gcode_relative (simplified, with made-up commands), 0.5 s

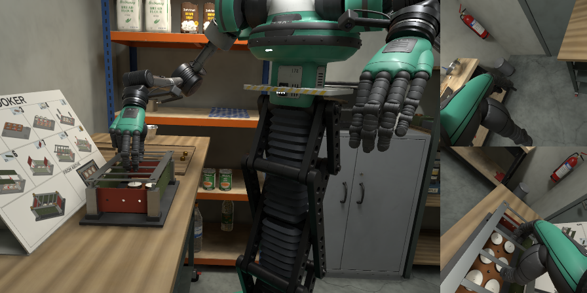R 442 -178 967, 0 0 -100, 75 66 0, 57, tips 16 12 125, 23 83 125, 6 83 125, -10 43 56, -22 42 51. L 393 337 1113, 0 1 -100, -100 1 0, 96, tips 15 12 123, 21 -106 124, 4 -106 125, -13 -107 122, -28 -104 102. Base. Camera 852 445 1191, -74 -63 -24, -66 75 3

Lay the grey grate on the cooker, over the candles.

T1 G91 G1 X-2.6 Y-1.2 Z-11.4 A-1.0 B-1.0 C0.1 S42.0
